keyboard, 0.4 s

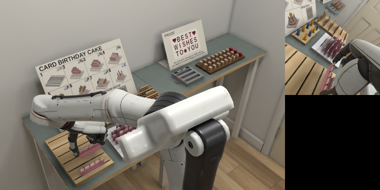R -192 865 790, -1 100 0, 79 0 61, 63, tips 21 8 177, 21 124 178, 9 61 93, -14 58 83, -30 58 75. Base. Camera 973, 0 62 78, 100 0 0

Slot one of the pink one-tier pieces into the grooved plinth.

> d76 r38 w37 e2 x14 middle 0 2 -3 ring 0 2 -1 little -1 1 -2
